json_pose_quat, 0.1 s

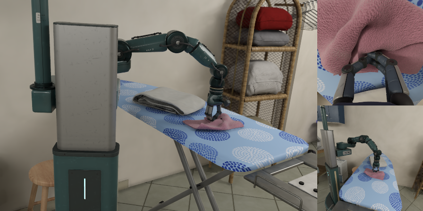R 193 -521 917, 0 0 -100, -49 87 0, 0, tips 0 -1 118, 10 1 120, -10 2 120. Camera -1167 -163 1385, 95 -8 -29, -6 -100 6
{"arm": {"position": [0.193, -0.521, 0.917], "rotation": [0.000, -0.253, 0.968, 0.002], "gripper": 0.000, "thumb": [0.000, -0.001, 0.118], "index": [0.010, 0.001, 0.120], "middle": [-0.010, 0.002, 0.120]}}

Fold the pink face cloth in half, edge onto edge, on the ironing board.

{"arm": {"position": [0.193, -0.520, 0.916], "rotation": [-0.001, -0.253, 0.967, 0.003], "thumb": [0.000, 0.000, 0.118], "index": [0.010, 0.000, 0.120], "middle": [-0.010, 0.000, 0.120]}}
